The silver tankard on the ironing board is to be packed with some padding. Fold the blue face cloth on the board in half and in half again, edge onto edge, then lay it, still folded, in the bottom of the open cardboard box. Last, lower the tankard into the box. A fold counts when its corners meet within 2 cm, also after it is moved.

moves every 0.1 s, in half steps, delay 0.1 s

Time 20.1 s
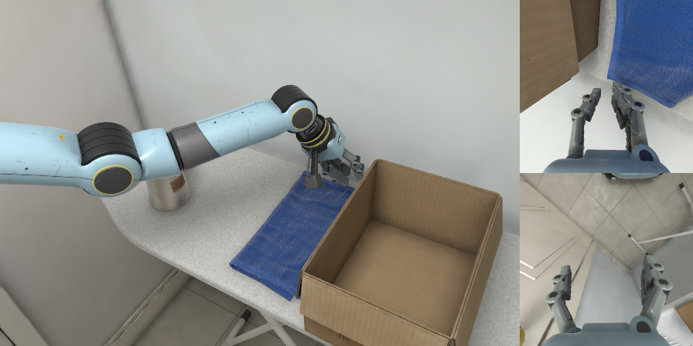C541 R512663259499600501478499597104e439632242 L533655423550585516418540542025e431605383

L468498469515530517500
L470494467513530517500
L471492465513530517500
L471492465513530517500
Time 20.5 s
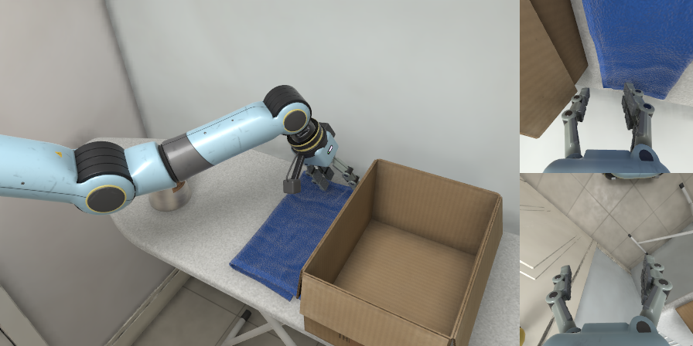C541 R512663259499600501478499597104e439632242 L526654416543589515426525563056e427611380

L471494465513530517500
L471496465513530517500
L469498465511532517500
L469502465511532515500
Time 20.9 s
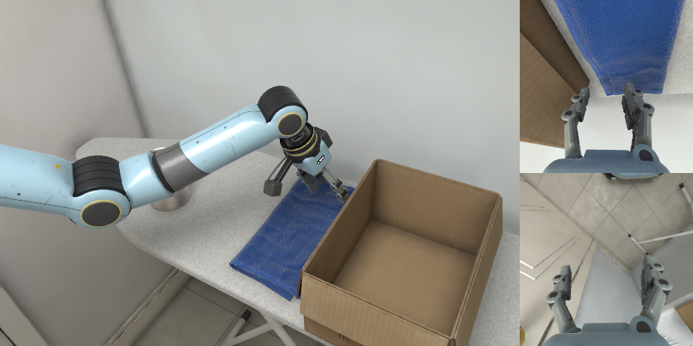C541 R512662259499600501478499597104e439632242 L520653409535592515440510579056e426616377

L468502467512532513500
L468502467511532515500
L468500467512532513500
L469500465512532513500
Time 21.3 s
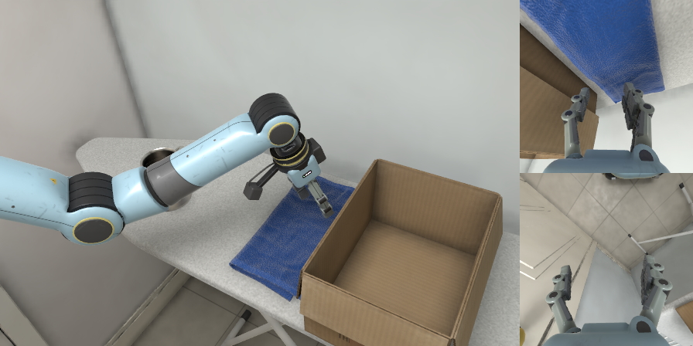C541 R512662259499600501478499597104e439632242 L514653402529594515460498591056e423620372

L468502467512532513500
L468500467512534513500
L468502467510534512500
L468502467510532510500
